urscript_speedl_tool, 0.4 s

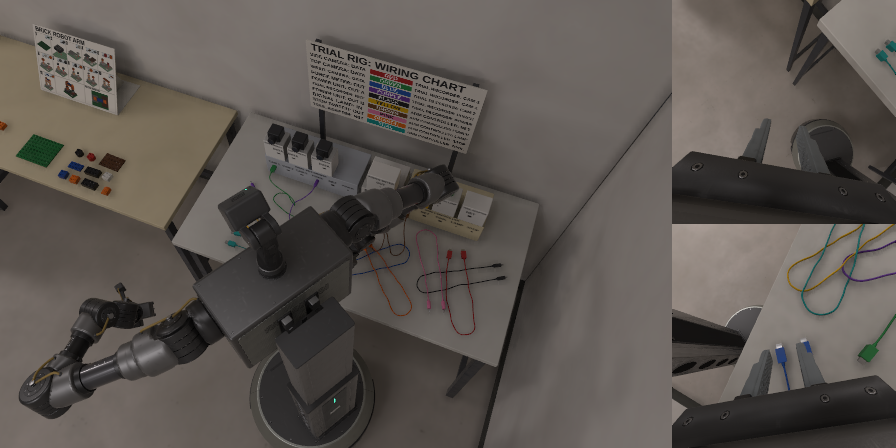R -32 1777 794, -48 87 -11, -23 0 97, 34. L -644 1664 583, -9 93 37, 97 0 23, 36. Base. Camera 1874, -1 88 48, 100 1 0

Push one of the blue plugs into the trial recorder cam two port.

speedl(in_tool([-0.034, -0.036, 0.053, 0.06, 0.02, -0.08]), a=5) # right
rq_move(176) # right
speedl(in_tool([0.000, 0.000, 0.000, 0.00, 0.00, 0.00]), a=5) # left
rq_move(171) # left
set_base([0.000, 0.000, 0.000])
